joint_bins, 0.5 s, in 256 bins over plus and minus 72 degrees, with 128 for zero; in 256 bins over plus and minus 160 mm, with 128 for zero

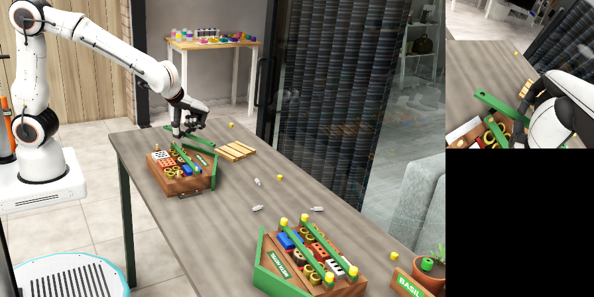R joints 30 2 116 28 56 -96, 543 -137 117, 0 1 -100, 91 42 1, 2, tips 25 50 154, 26 82 156, 9 64 89, -14 61 80, -31 59 72. Torso joints 453. Base. Camera 47 -1358 720, 42 79 -44, 89 -45 4

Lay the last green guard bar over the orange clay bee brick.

136 114 139 123 113 162 0 128 128 128 128 128 128 128 128 128 128 128 128 128 128 128 128 128 128 128
